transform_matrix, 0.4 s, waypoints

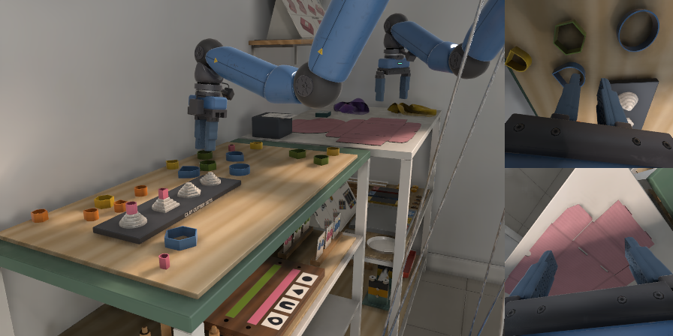R 591 -276 152, 0 0 -100, 0 100 0, 94. L 519 414 87, -5 13 -99, -94 -34 0, 26. Base. Camera -490 789 335, 86 -43 -28, -45 -89 -2
right matrix: -1.000 0.000 -0.001 0.591 0.000 1.000 -0.001 -0.276 0.001 -0.001 -1.000 0.152; gripper: 0.094
left matrix: 0.336 -0.941 -0.047 0.519 -0.932 -0.340 0.129 0.414 -0.137 0.000 -0.991 0.087; gripper: 0.026
base: 0.000 0.000 0.000

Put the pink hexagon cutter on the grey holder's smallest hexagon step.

left matrix: -0.309 -0.949 0.058 0.597 -0.933 0.314 0.173 0.353 -0.183 -0.001 -0.983 0.087
